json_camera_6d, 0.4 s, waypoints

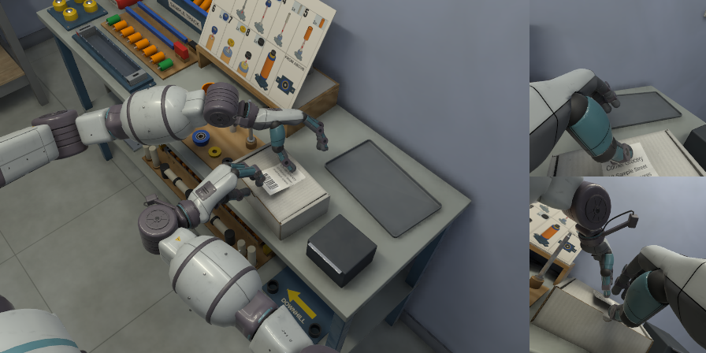R -39 21 1161, 62 5 79, 52 -78 -36, 20, tips 21 38 153, 30 78 155, 5 78 154. L 106 -55 1230, 49 80 34, -80 57 -17, 76, tips 21 -9 153, 30 -106 155, 6 -106 155. Base. Camera 1895, 0 -61 -79
{"right": {"position": [-0.039, 0.021, 1.161], "rotation": [-0.593, -0.626, 0.507, 0.518, -0.778, -0.355], "gripper": 0.020, "thumb": [0.021, 0.038, 0.153], "index": [0.030, 0.078, 0.155], "middle": [0.005, 0.078, 0.154]}, "left": {"position": [0.106, -0.055, 1.230], "rotation": [0.332, 0.193, -0.923, -0.804, 0.569, -0.170], "gripper": 0.076, "thumb": [0.021, -0.009, 0.153], "index": [0.030, -0.106, 0.155], "middle": [0.006, -0.106, 0.155]}, "base": [0.000, 0.000, 0.000]}

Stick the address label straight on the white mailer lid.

{"right": {"position": [-0.061, 0.061, 1.184], "rotation": [-0.576, -0.642, 0.507, 0.413, -0.763, -0.497], "gripper": 0.020, "thumb": [0.021, 0.037, 0.153], "index": [0.030, 0.078, 0.155], "middle": [0.005, 0.079, 0.155]}, "left": {"position": [0.105, -0.052, 1.238], "rotation": [0.322, 0.210, -0.923, -0.795, 0.589, -0.143], "gripper": 0.056, "thumb": [0.005, -0.019, 0.151], "index": [0.030, -0.106, 0.155], "middle": [0.006, -0.106, 0.155]}, "base": [0.000, 0.000, 0.000]}
